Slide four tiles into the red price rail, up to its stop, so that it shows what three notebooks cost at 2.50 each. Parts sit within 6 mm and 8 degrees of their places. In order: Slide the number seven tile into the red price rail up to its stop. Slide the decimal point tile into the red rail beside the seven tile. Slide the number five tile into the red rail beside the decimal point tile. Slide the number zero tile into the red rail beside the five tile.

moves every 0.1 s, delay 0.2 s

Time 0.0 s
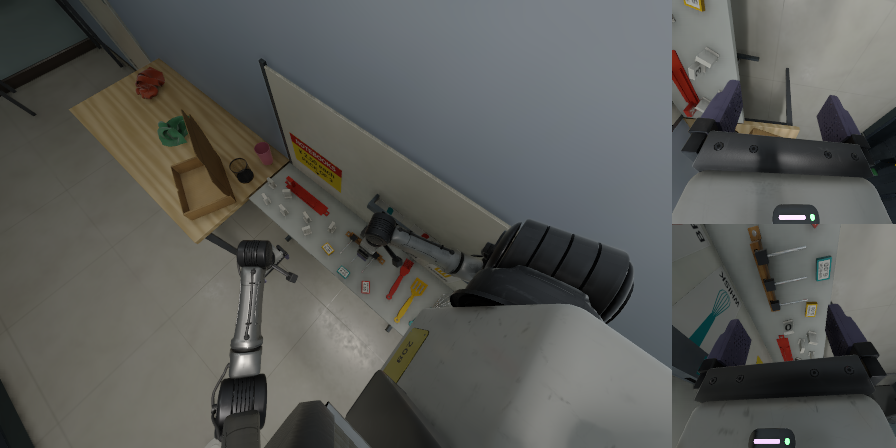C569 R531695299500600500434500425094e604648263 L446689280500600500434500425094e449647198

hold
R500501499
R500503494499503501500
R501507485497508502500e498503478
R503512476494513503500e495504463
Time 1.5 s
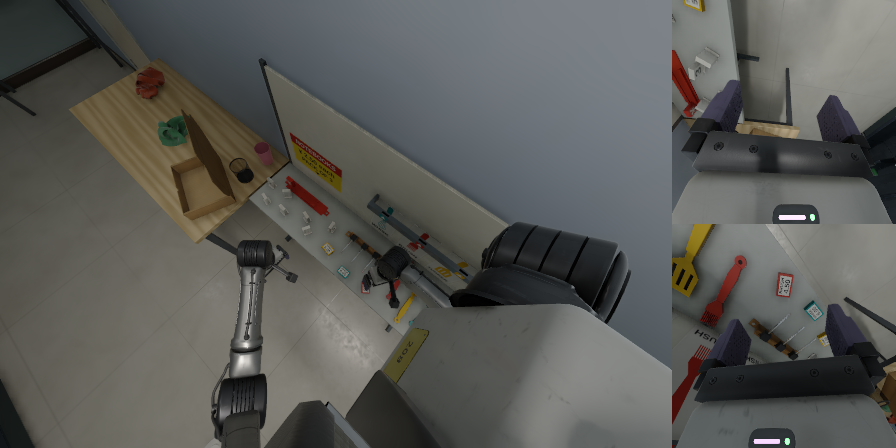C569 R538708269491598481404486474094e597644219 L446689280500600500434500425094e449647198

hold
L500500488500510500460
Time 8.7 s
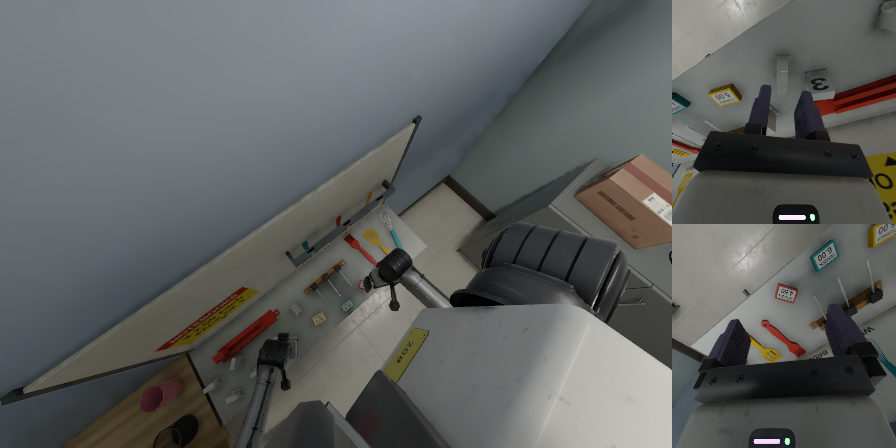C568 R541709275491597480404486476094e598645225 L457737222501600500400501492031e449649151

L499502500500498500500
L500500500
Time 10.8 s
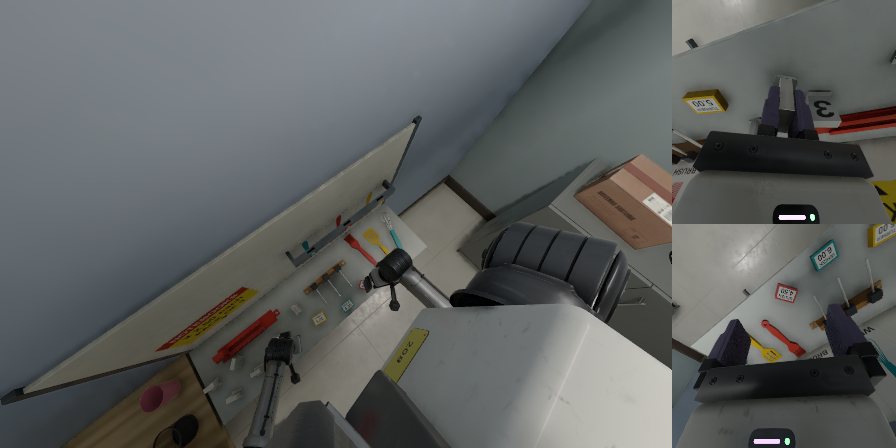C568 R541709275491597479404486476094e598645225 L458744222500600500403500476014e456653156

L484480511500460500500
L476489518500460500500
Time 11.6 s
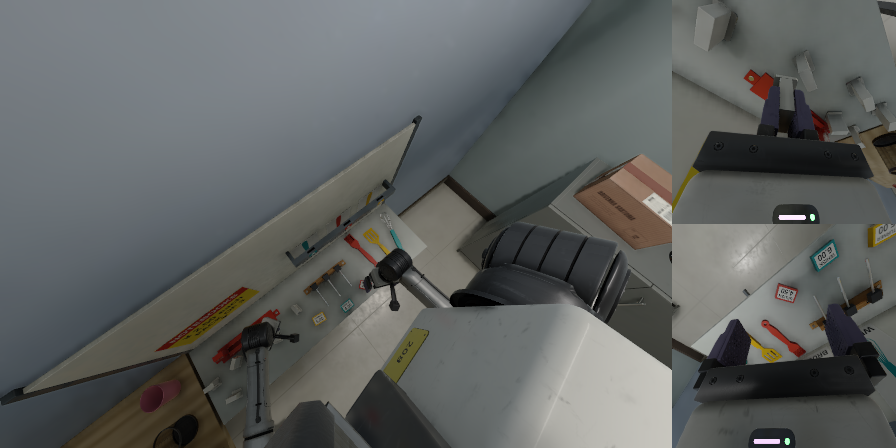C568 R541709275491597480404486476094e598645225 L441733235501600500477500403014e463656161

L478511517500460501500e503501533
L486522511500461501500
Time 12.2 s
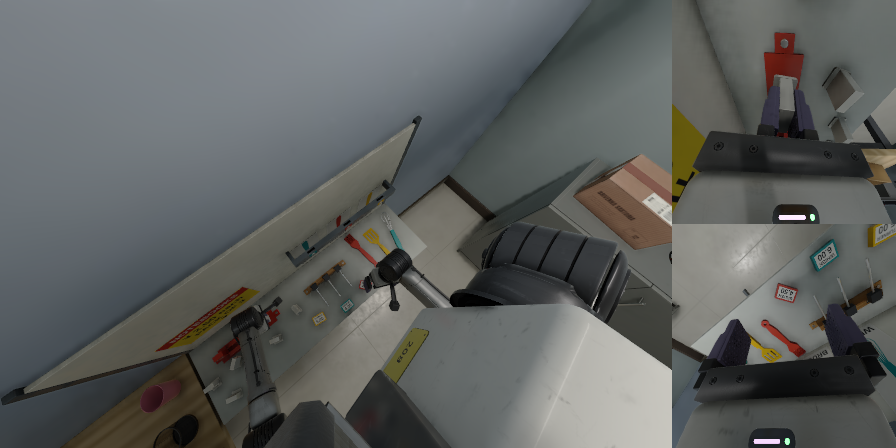C568 R541709275491597480404486476094e598645225 L430744244501600500555499417014e466658181

L501509500
hold
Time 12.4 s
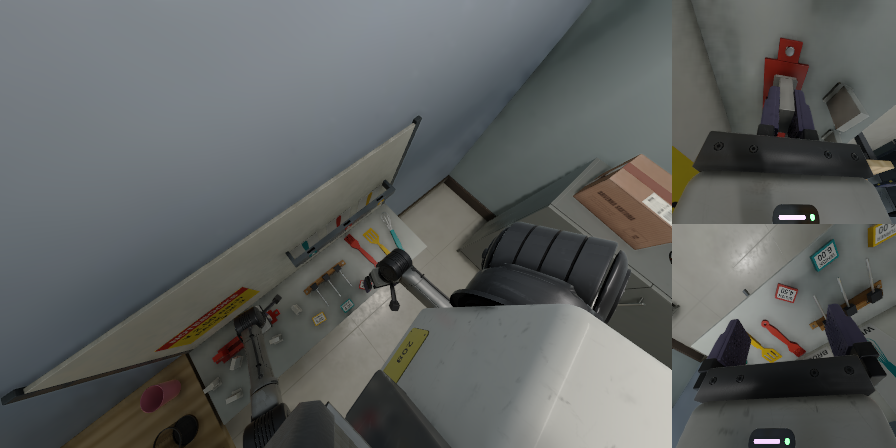C568 R541709275491597480404486476094e598645225 L430749244500600500563500422014e467657186

hold
hold
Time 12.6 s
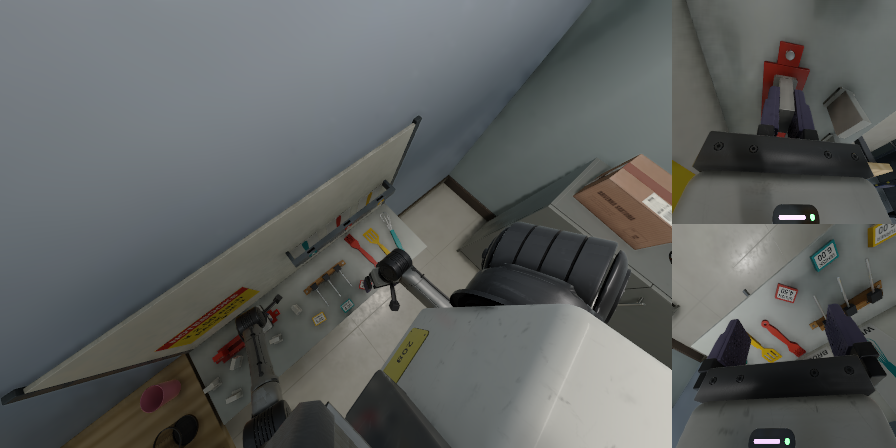C568 R541709275491597480404486476094e598645225 L430751244500600500563500422014e466657188

L495500496
L491501493
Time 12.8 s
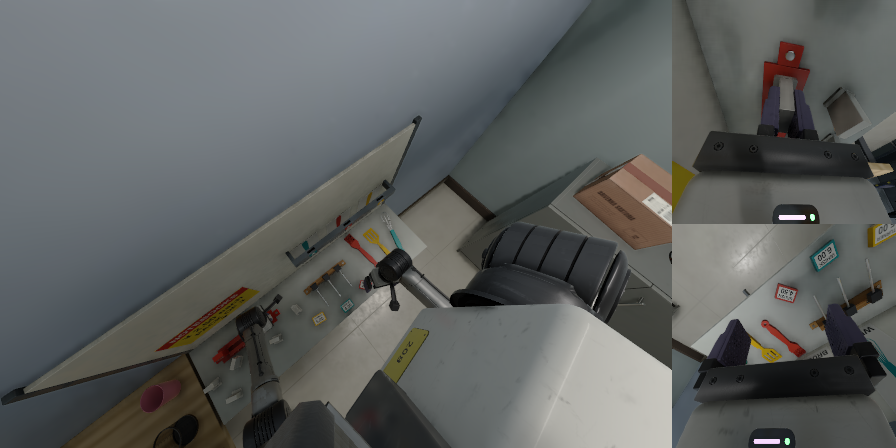C568 R541709275491597480404486476094e598645225 L430750244500600500562500422014e466657188

L487501490
L486500489
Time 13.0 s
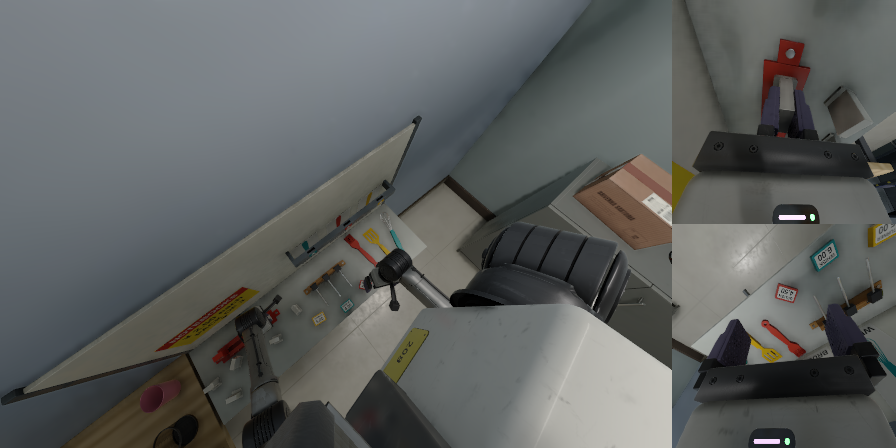C568 R541709275491597480404486476094e598645225 L429751243500600500562500422014e466657188

L481500485
L476500481
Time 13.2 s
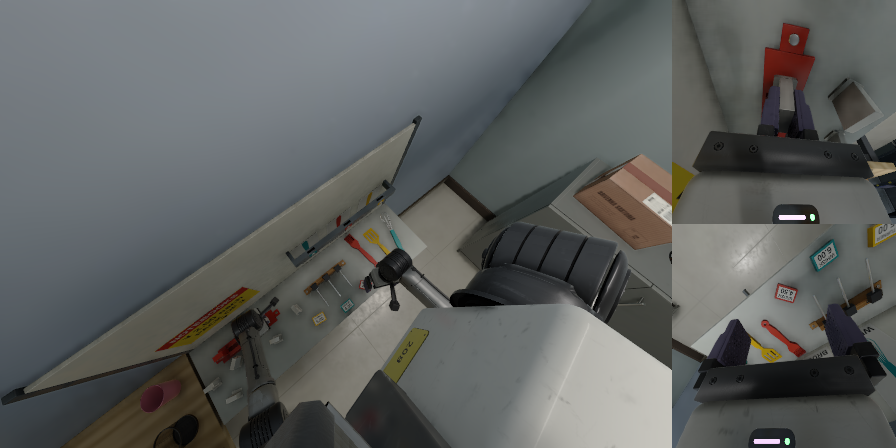C568 R541709275491597480404486476094e598645225 L426751241500600500562500422014e465657187

L473500478
L473500478
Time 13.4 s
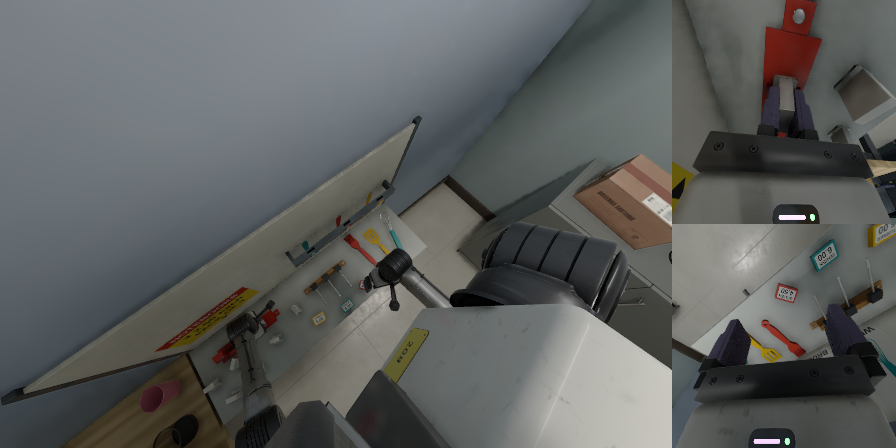C568 R541709275491597480404486476094e598645225 L422751238500600500562500422014e463657186

L473500478
L473500478
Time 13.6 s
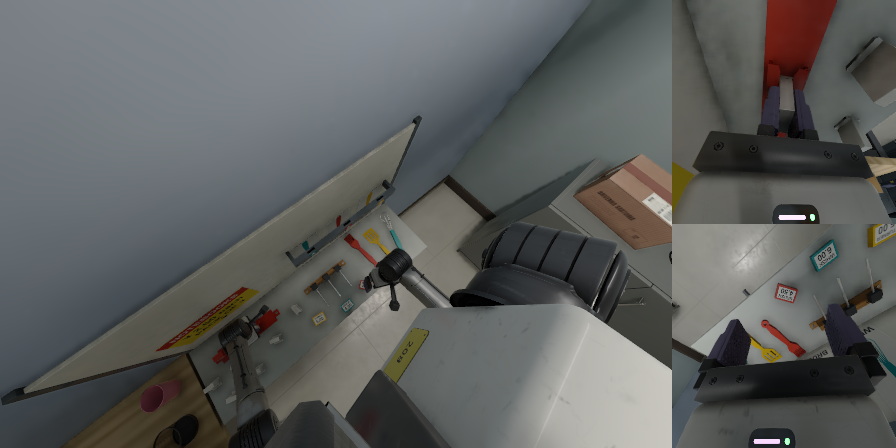C568 R541709275491597479404486476094e598645225 L417751233500600500562500422014e460656184

L473500478
L473500479
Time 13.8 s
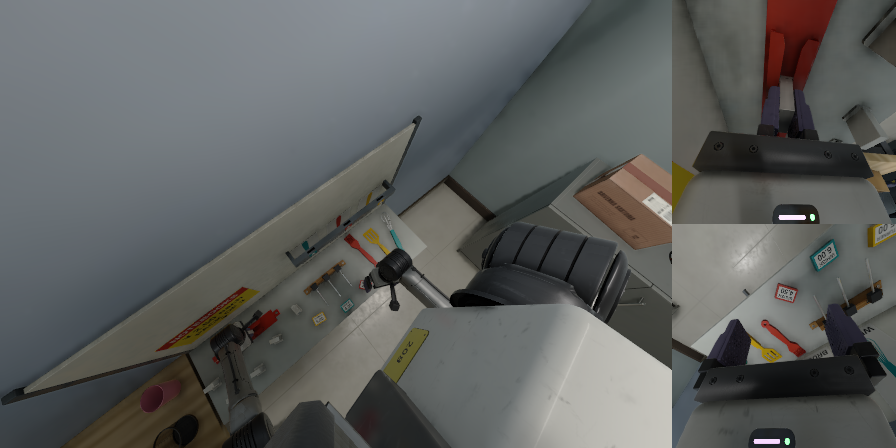C568 R541709275491597480404486476094e598645225 L411751229500600500562500422014e457655182

L476500480
L479500482
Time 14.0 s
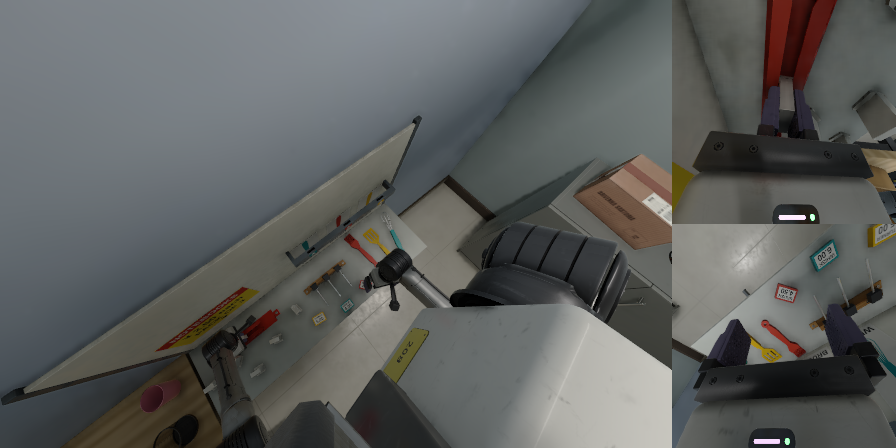C568 R541709275491597480404486476094e598645225 L405751224500600500562500422014e454654181

L485500488
L492500493
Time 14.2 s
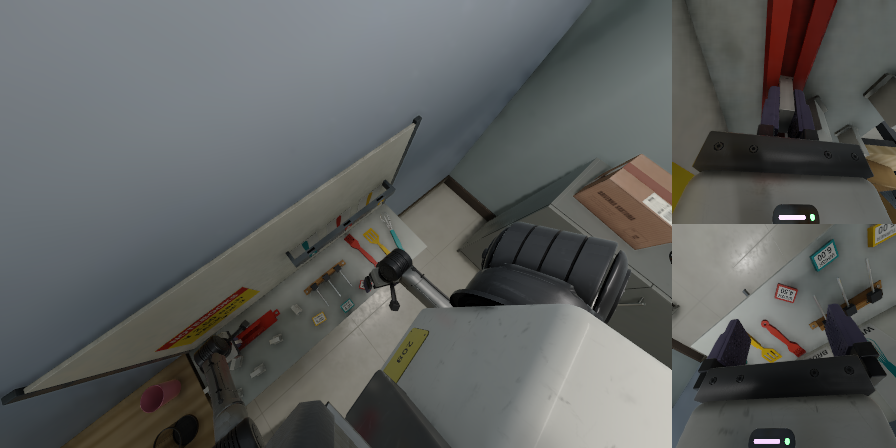C568 R541709275491597480404486476094e598645225 L400751220500600500562500422014e451653181

L497500498
hold
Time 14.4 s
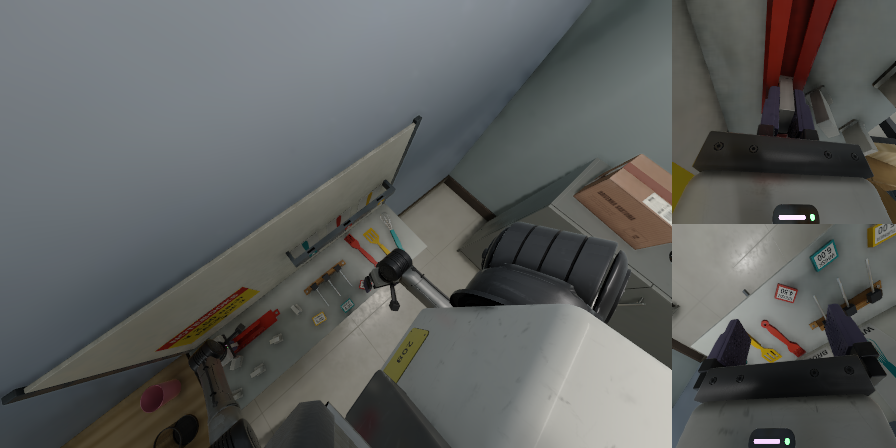C568 R541709275490597479404486476094e598645225 L398751218500600500562500422014e448652180

L499500499
hold
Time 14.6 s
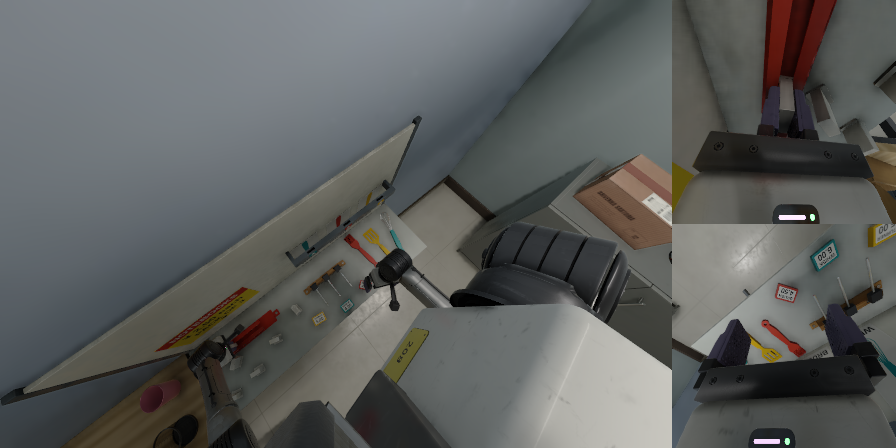C568 R541709275491597480404486476094e598645225 L398751218500600500562500422014e448652180

L499500499500500500510
hold
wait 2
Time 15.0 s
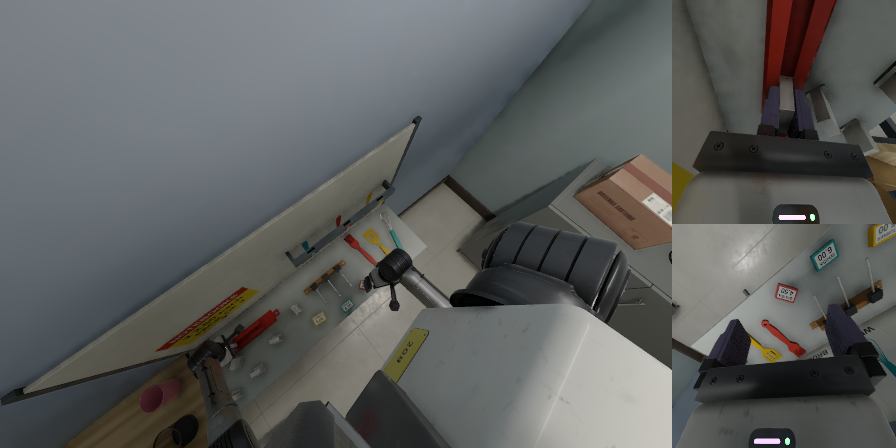C568 R541709275491597480404486476094e598645225 L398751218500600500562500422014e448652180

L500500500
hold
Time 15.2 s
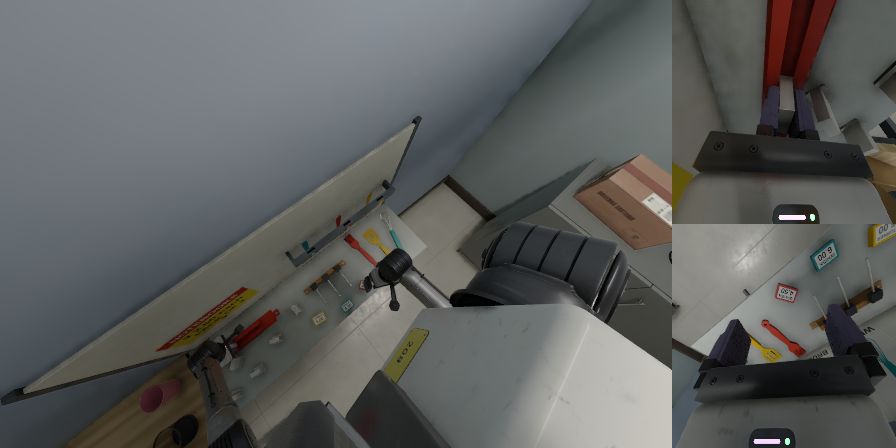C568 R541709275491597480404486476094e598645225 L397751218500600500563500422020e448652180

hold
hold
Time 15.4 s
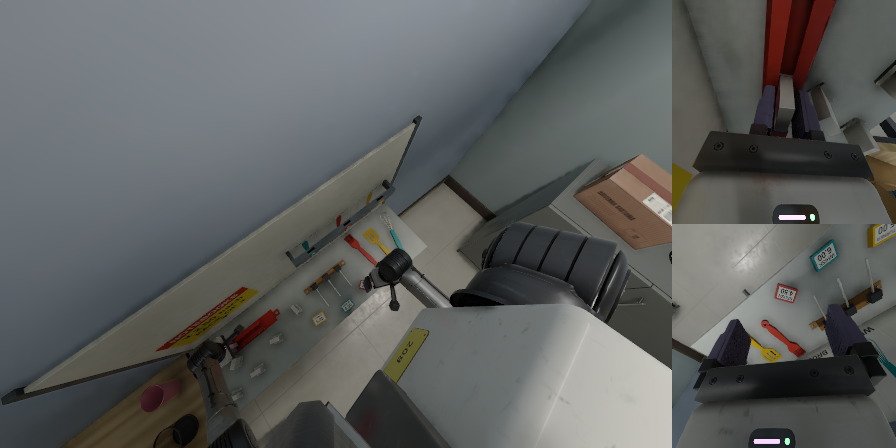C568 R541709275491597480404486476094e598645225 L397751218500600500562500422024e447652180

L500487501500500500508
L502475499e508505471
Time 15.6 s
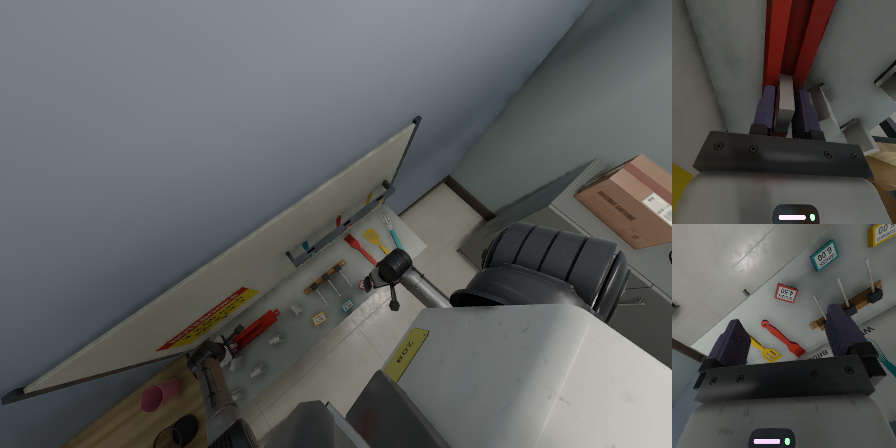C568 R541709275491597480404486476094e598645225 L397751218500600500562500422024e448652180

L510472492500502500500
L522477485500504500500
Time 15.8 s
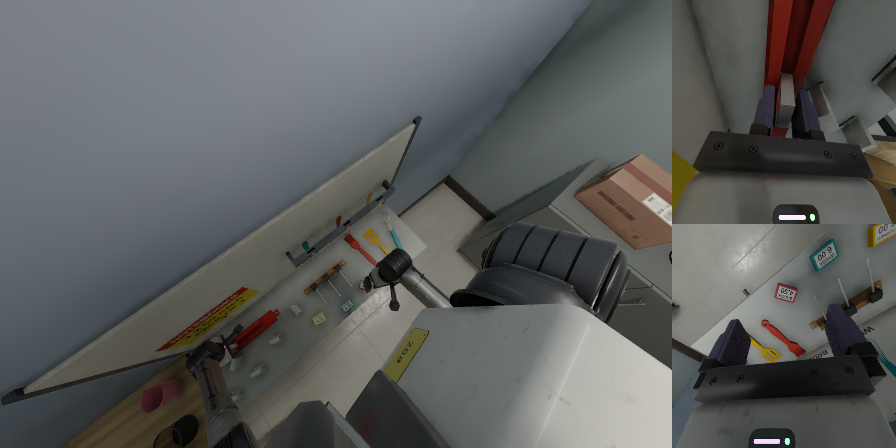C568 R541709275491597480404486476094e598645225 L397747218500600500562500422024e448652179

L534488479500505500500
L541498474500505500500
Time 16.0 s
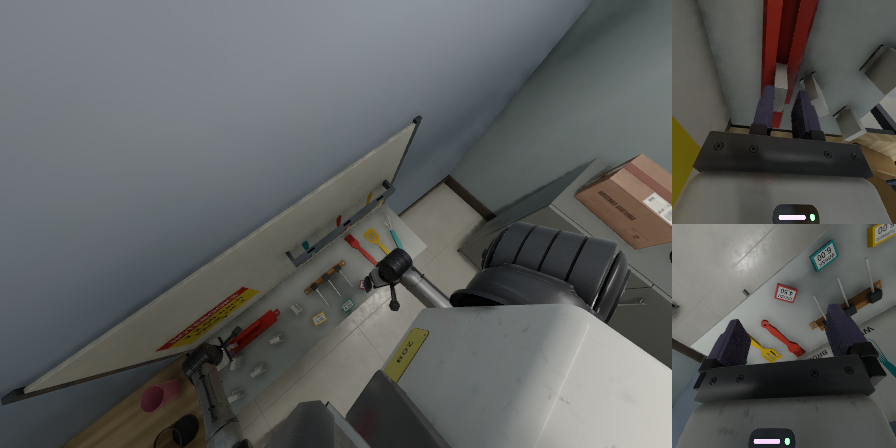C568 R541709275490597479404486476094e598645225 L400742216500600500561500421029e451653171

L543504472500505500500
L543504472500505500500
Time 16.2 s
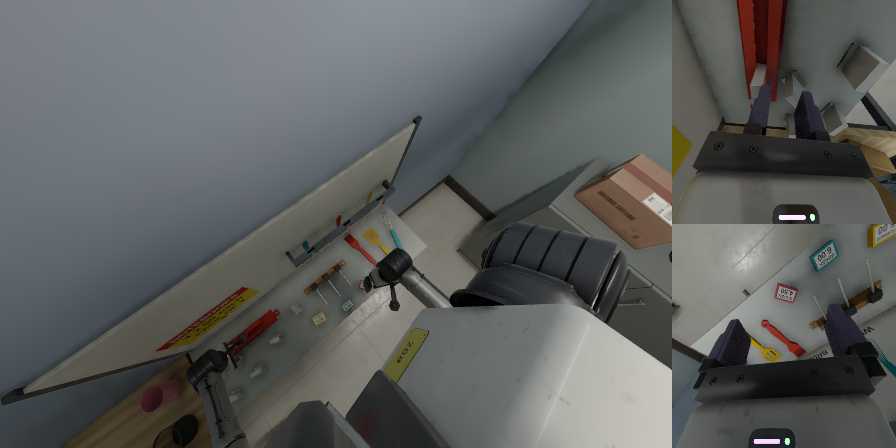C568 R541709275491597479404486476094e598645225 L407739212500600500558500419032e456654162

L538504476500504499500
L531503480500503499500
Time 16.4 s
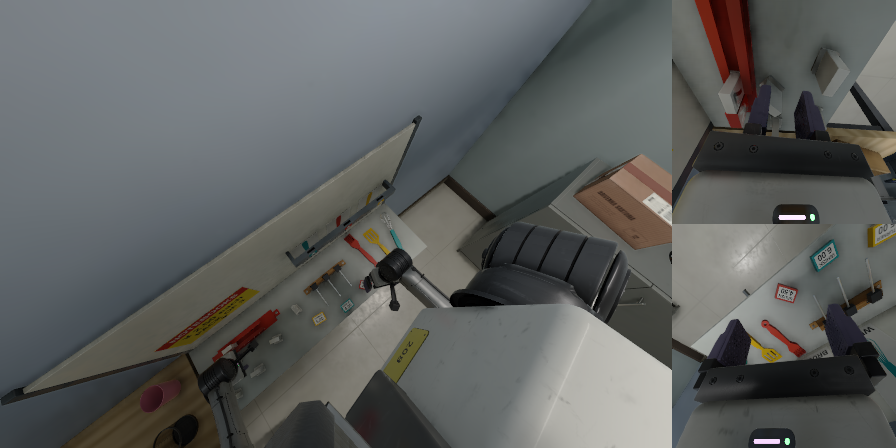C568 R541709275491597479404486476094e598645225 L416740206499600500555500417032e463655154

L519502488500502500500
L509501494
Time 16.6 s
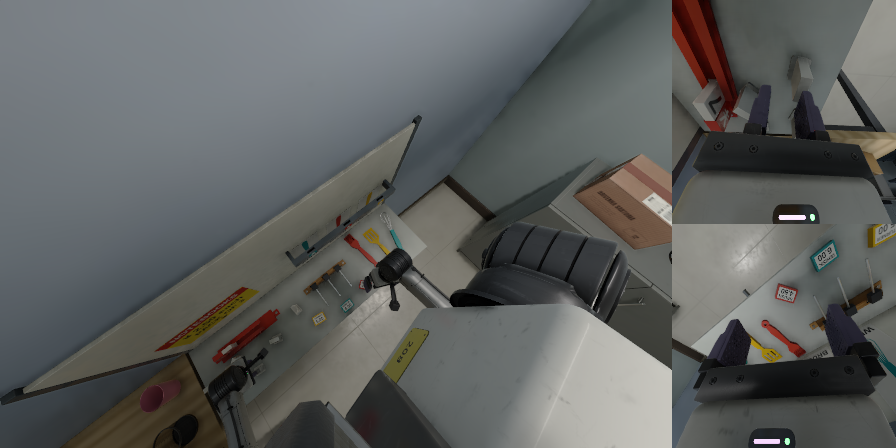C568 R541709275491597479404486476094e598645225 L424741201500600500553500415032e468655148

hold
hold
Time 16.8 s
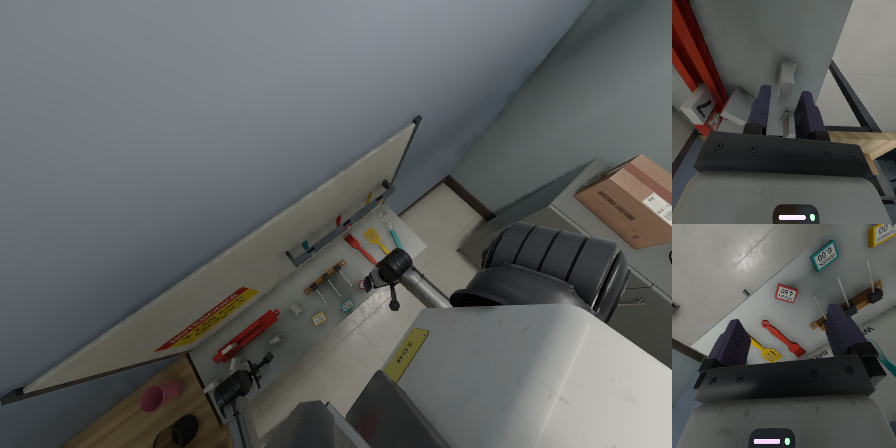C568 R541709275491597479404486476094e598645225 L427741199500600500552500414032e472654144

hold
L500509500e496501503
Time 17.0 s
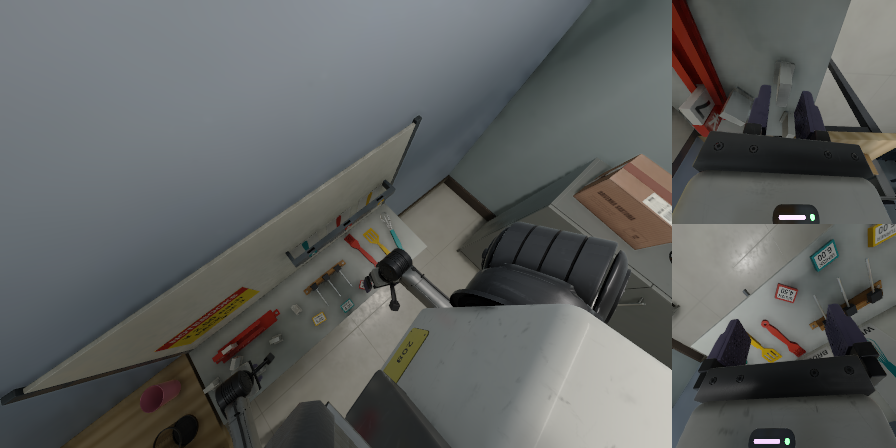C568 R541709275491597480404486476094e598645225 L427741199500600500552500414032e472654144

L500518500e495502509
L500523500500499500500
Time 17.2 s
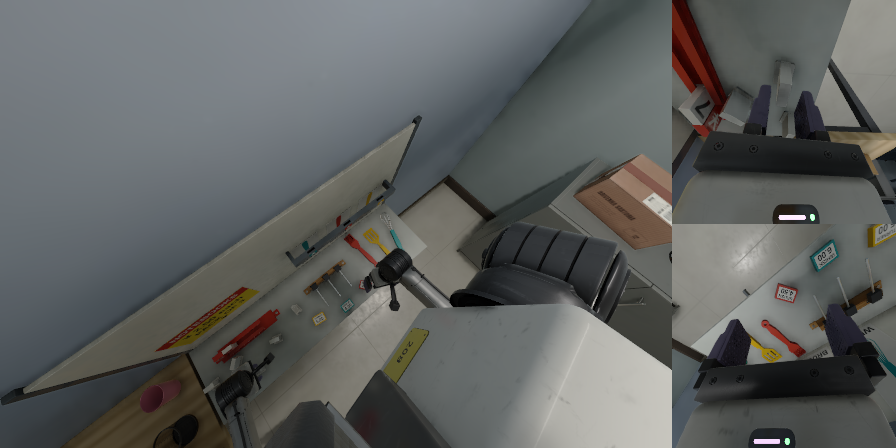C568 R541709275491597480404486476094e598645225 L427741199500600500552500414032e472654144

L501522500500499500468
L501516500500500500500
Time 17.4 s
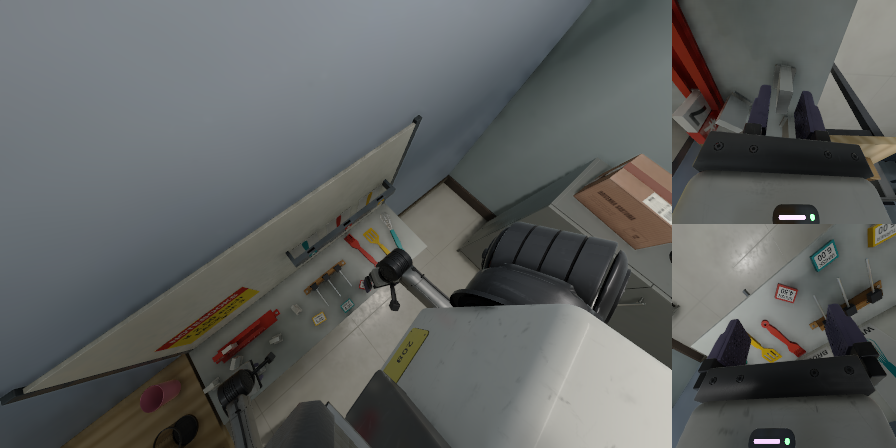C568 R541709275491597480404486476094e598645225 L427746199500600500552500415032e471654145

L500508500
hold
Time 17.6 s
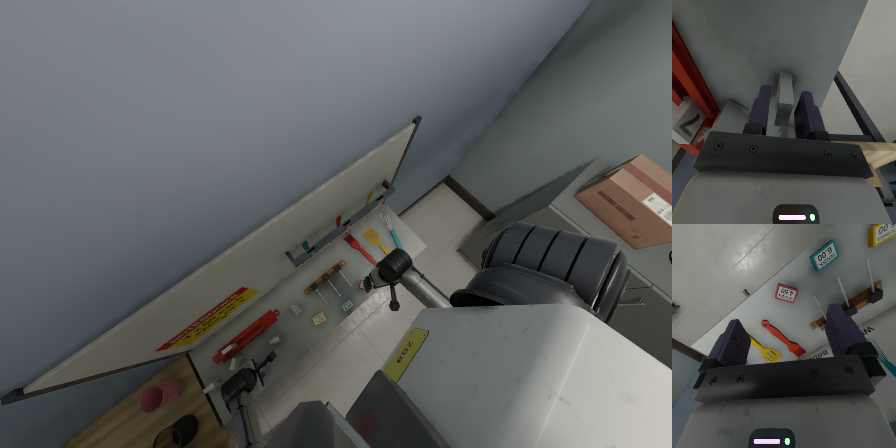C568 R541709275491597480404486476094e598645225 L427751199500600500553500415032e470655149

hold
L500500500
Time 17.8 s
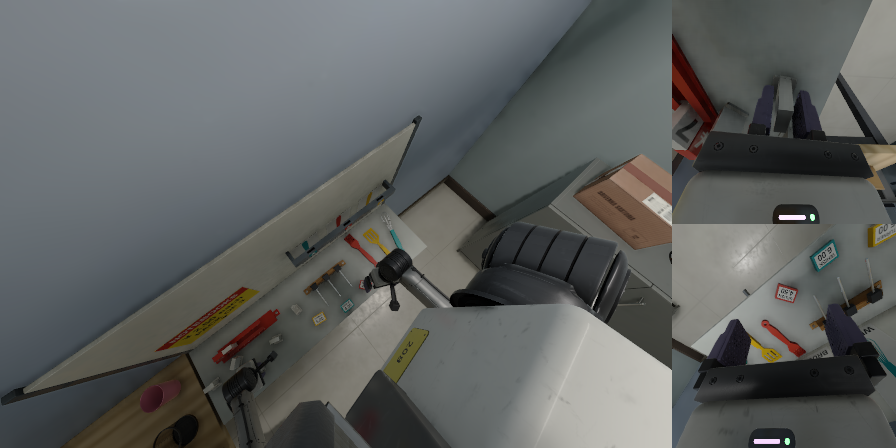C568 R541709275491597480404486476094e598645225 L427752199500600500552500415021e470656150

hold
hold
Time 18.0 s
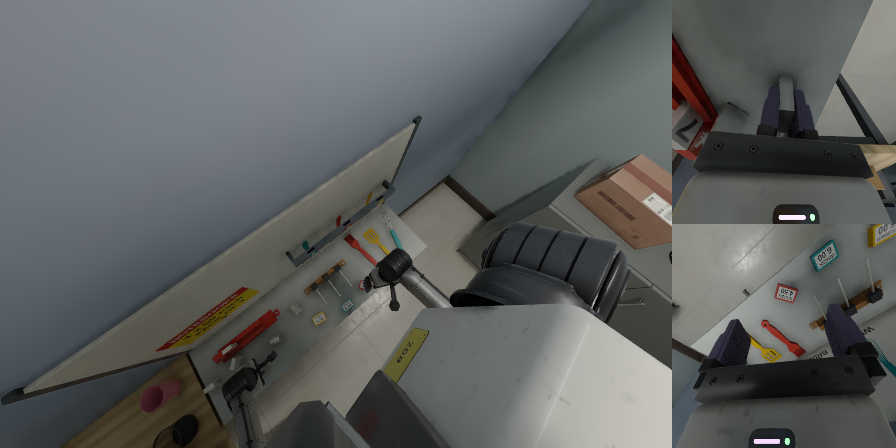C568 R541709275491597480404486476094e598645225 L427752199500600500552500415014e470656150

L500484500
L500468501
L500457507500498500500
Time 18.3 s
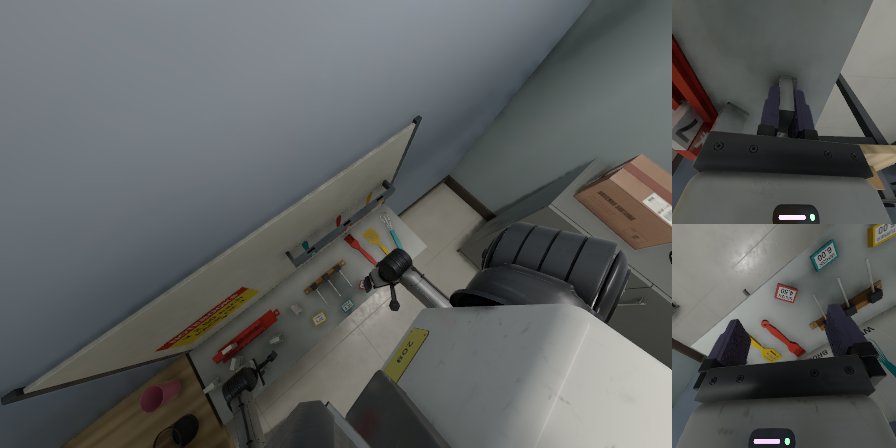C568 R541709275491597480404486476094e598645225 L427752199500600500552500415014e470656150

L501457518500497500500
L502470535500497500500
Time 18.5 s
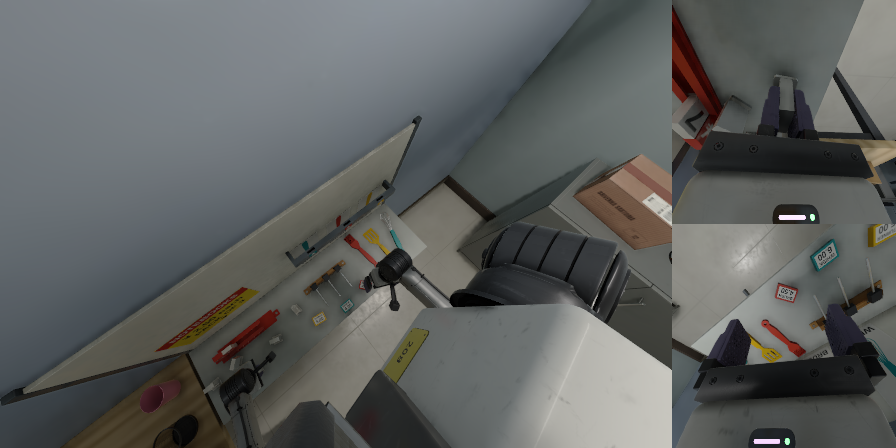C568 R541709275491597479404486476094e598645225 L427745199500600500552500415014e471655146

L503487550500497500500e496509533
L504498559500497499500e494511546
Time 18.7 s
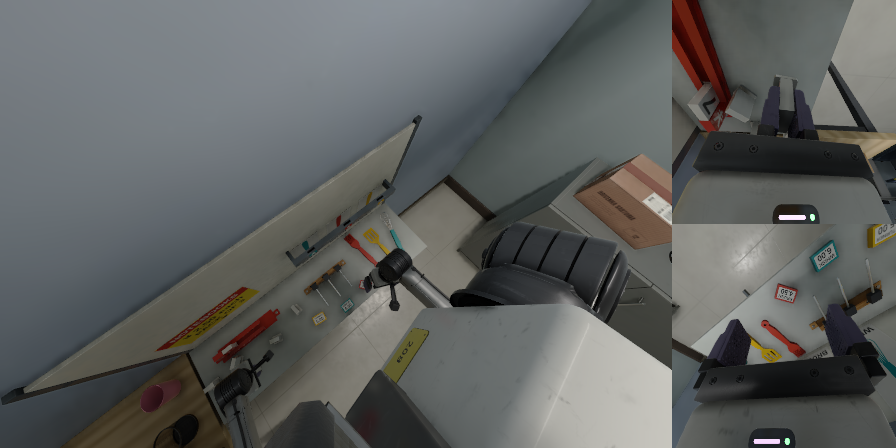C568 R541709275491597479404486476094e598645225 L427737202500600500554500416014e472654144

L503500560500497500500e495509549
L503500558500497500500e496507550
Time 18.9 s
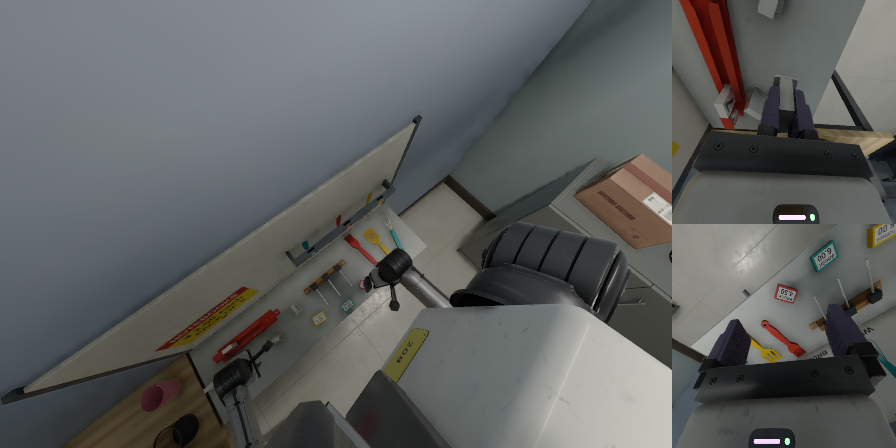C568 R541709275491597479404486476094e598645225 L428733211500600500556500417014e472656150

L504503556500497500500e496504551
L503516546500496500500e495501548
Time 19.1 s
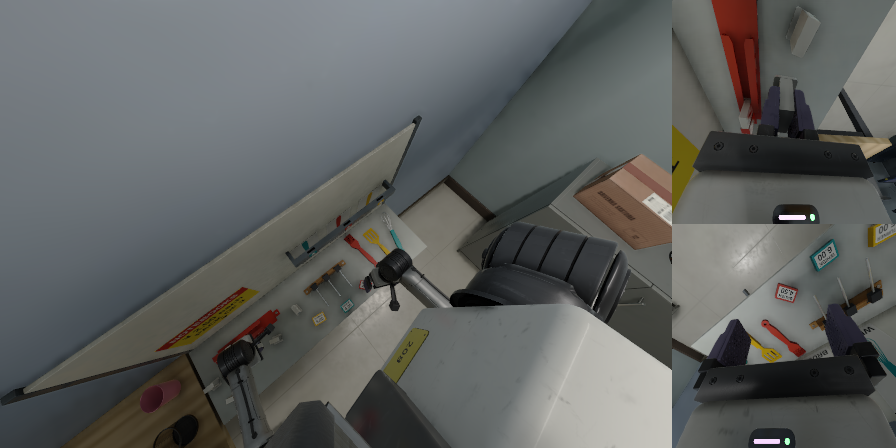C568 R541709275491597480404486476094e598645225 L429734223500600500558500418014e471658160

L502531532500496500500
L501538516
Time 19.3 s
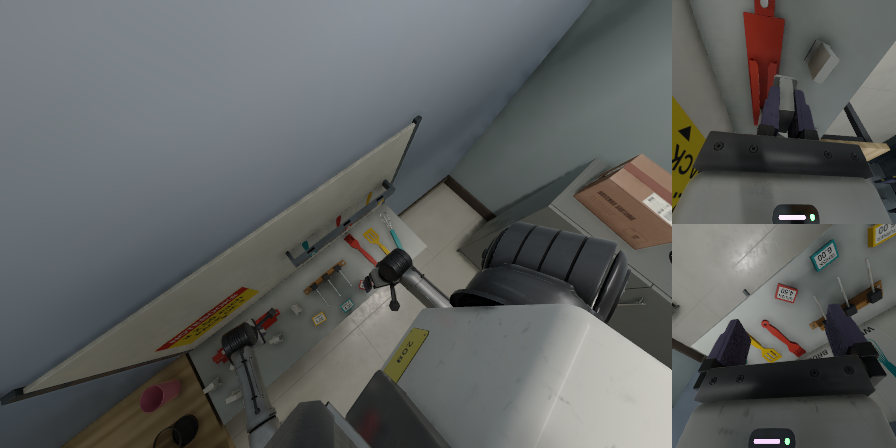C568 R541709275491597480404486476094e598645225 L429734235500600500559500420014e470659171

L500535505
L500523499
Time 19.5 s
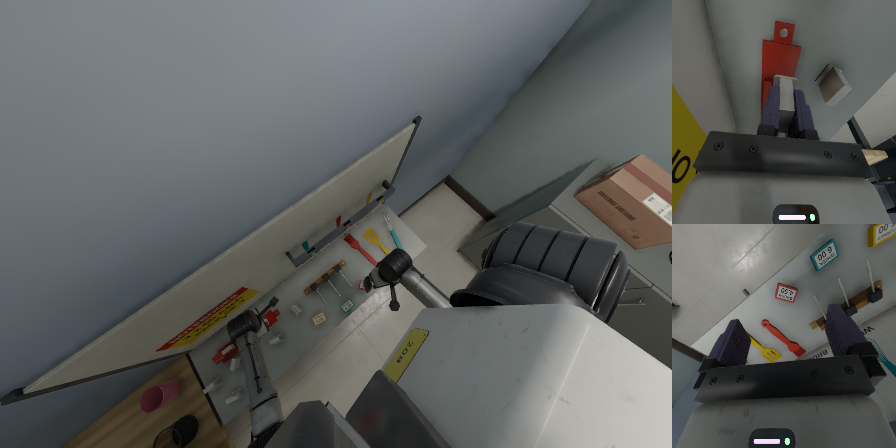C568 R541709275491597480404486476094e598645225 L430740242500600499562499421014e468658180

L500510499
L500503500
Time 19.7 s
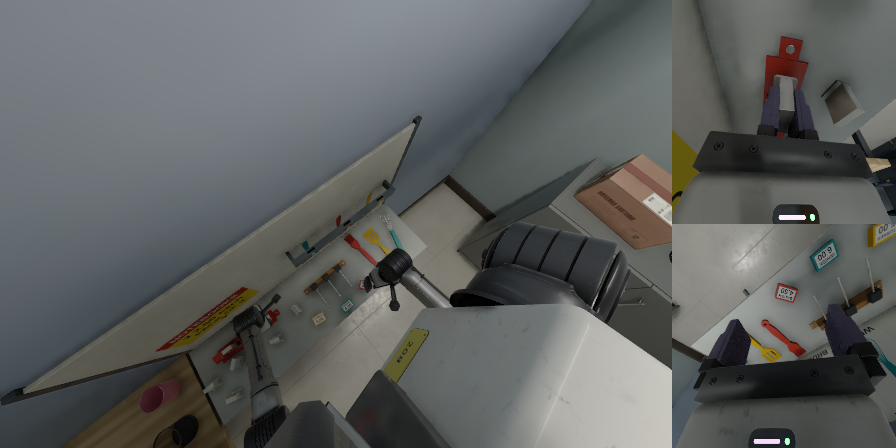C568 R541709275491597480404486476094e598645225 L430748244500600499562499422014e467657186

hold
L500500500500499500500
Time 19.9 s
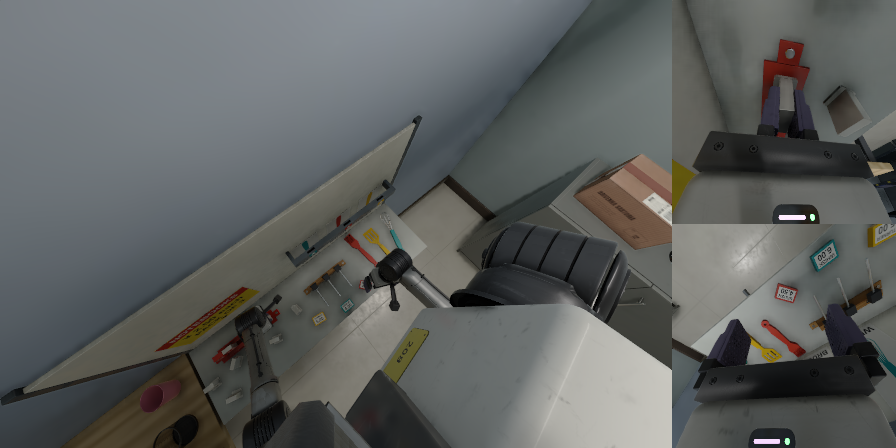C568 R541709275491597480404486476094e598645225 L430750244500600500562500422014e466657188

hold
hold
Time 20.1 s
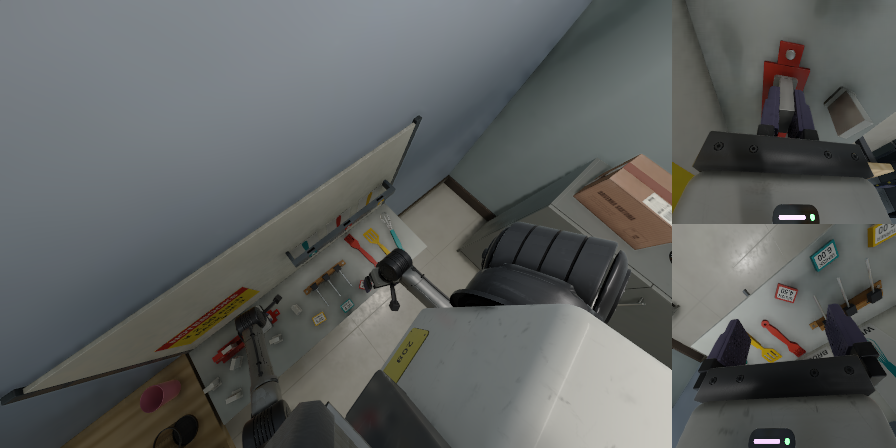C568 R541709275491597480404486476094e598645225 L430750244500600500562500422014e466657188

L495500496
L490501492
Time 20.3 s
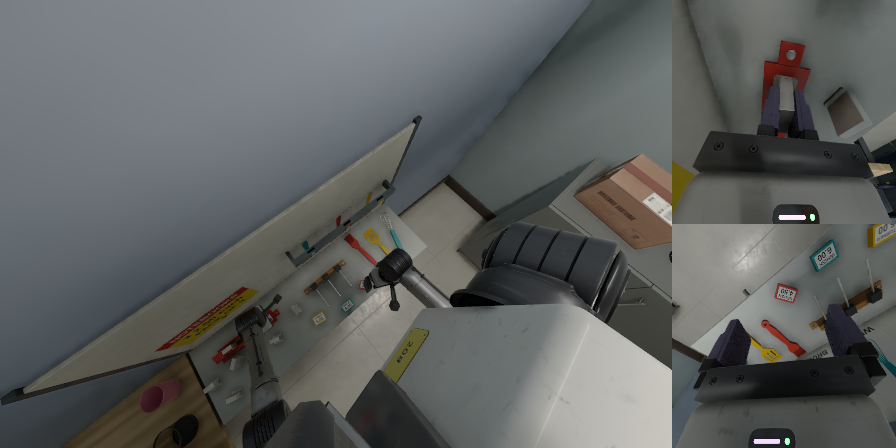C568 R541709275491597479404486476094e598645225 L430750244500600500563500422014e466657188

L484501488
L482500485
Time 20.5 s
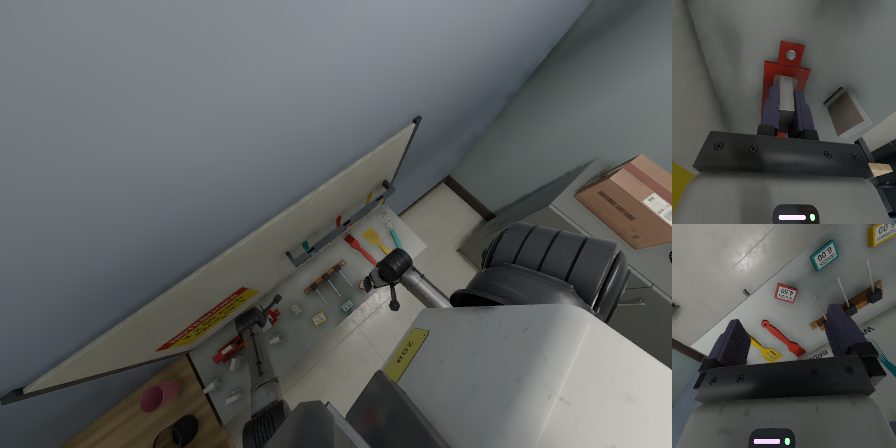C568 R541709275491597480404486476094e598645225 L429750244500600500563500422014e466657188

L477500481
L472500478
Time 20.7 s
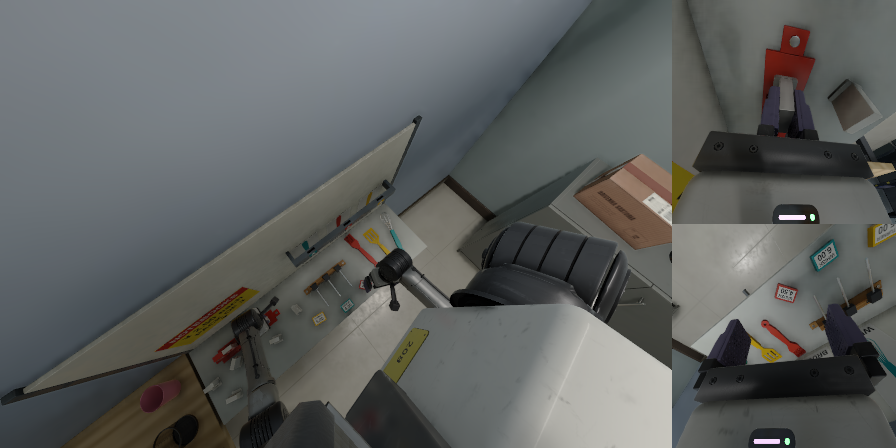C568 R541709275491597480404486476094e598645225 L426750241500600500563500422014e465657187

L470500476
L471500476
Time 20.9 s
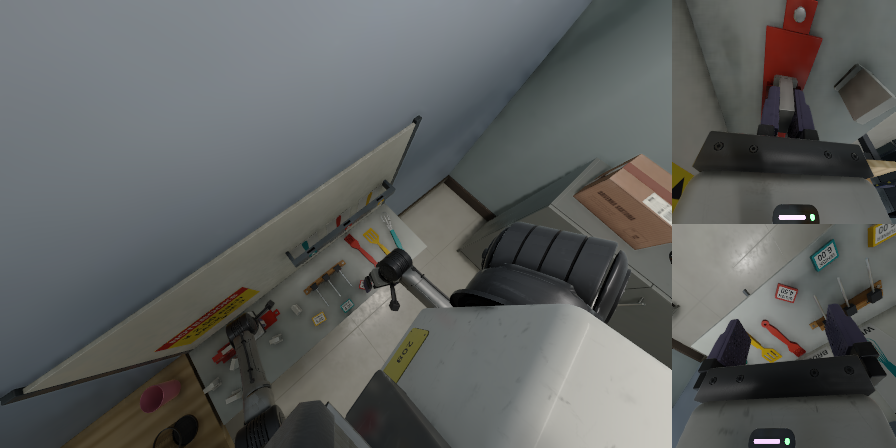C568 R541709275491597479404486476094e598645225 L422750238500600500563500422014e462656185

L472500478
L475500480
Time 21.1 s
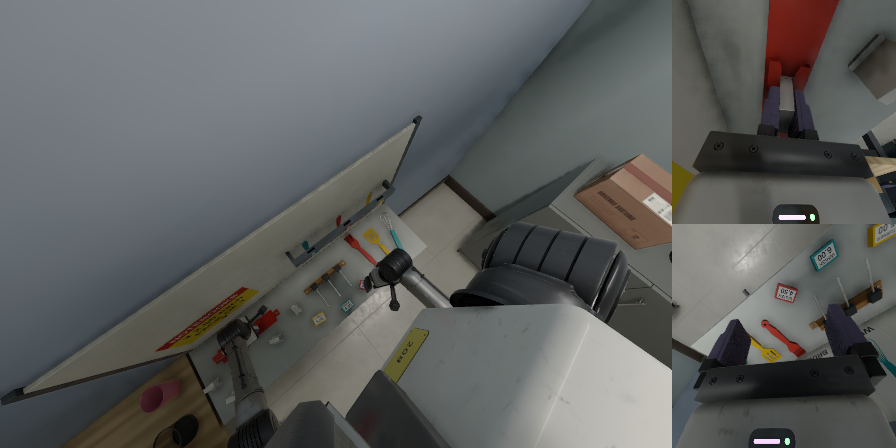C568 R541709275491597480404486476094e598645225 L416750233500600500563500422014e459656183

L483500485
L490500492
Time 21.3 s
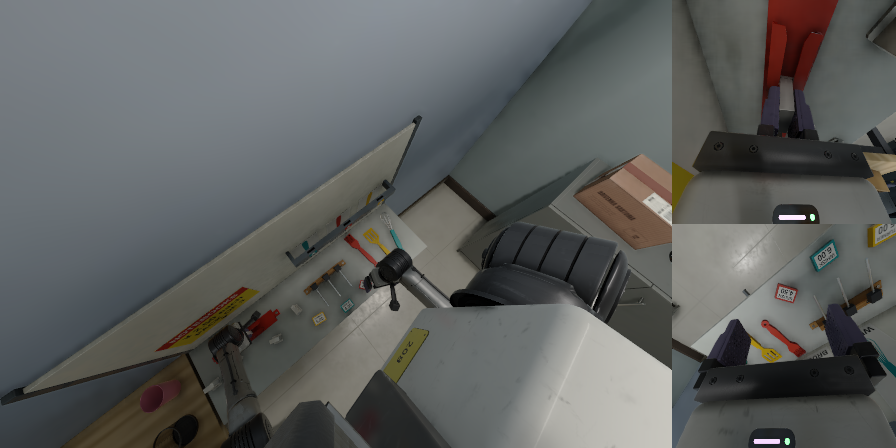C568 R541709275491597479404486476094e598645225 L410750228500600500563500422014e456655182

L496500497
hold
